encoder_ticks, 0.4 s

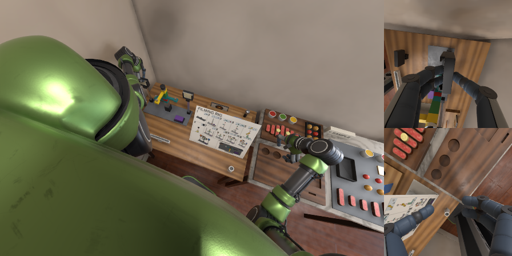R joints 6 5 113 31 -93 126, 525 -217 321, 5 -6 -100, -58 -81 2, 46, tips 0 -32 129, 12 31 131, -12 31 131. L joints 57 44 45 27 -61 133, 489 768 275, -3 -1 -100, 96 29 -4, 12, tips 0 15 144, 12 -14 146, -12 -14 146. Torso joints 825. Base. Camera 84 39 1029, 35 25 -90, 58 -81 0
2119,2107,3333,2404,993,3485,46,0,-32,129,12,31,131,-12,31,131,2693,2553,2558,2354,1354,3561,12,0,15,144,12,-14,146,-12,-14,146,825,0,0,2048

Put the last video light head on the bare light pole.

2118,2107,3333,2404,994,3485,46,0,-33,129,12,31,130,-12,30,130,2693,2551,2560,2354,1354,3561,12,0,16,144,12,-15,146,-12,-15,146,825,0,0,2048
